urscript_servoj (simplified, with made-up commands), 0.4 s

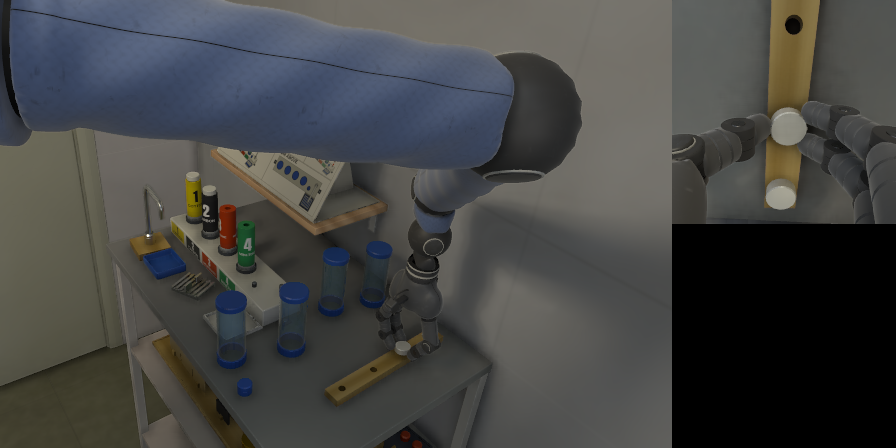R joints 81 55 -118 78 -53 2 52, 751 -576 37, 1 2 -100, 46 89 3, 23, tips 0 -22 176, 15 24 178, -15 23 178. Torso joints 918. Base. Camera -124 -708 814, 81 28 -51, 37 -92 8
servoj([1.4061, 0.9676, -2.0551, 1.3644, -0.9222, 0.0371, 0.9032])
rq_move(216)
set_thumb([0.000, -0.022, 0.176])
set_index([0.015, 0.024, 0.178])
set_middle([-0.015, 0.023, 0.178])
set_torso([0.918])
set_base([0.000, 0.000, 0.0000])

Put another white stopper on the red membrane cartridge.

servoj([1.4495, 0.9913, -2.0360, 1.4344, -0.9772, 0.0165, 0.9258])
rq_move(242)
set_thumb([0.000, -0.015, 0.174])
set_index([0.015, 0.017, 0.176])
set_middle([-0.015, 0.018, 0.177])
set_torso([0.919])
set_base([0.000, 0.000, 0.0005])
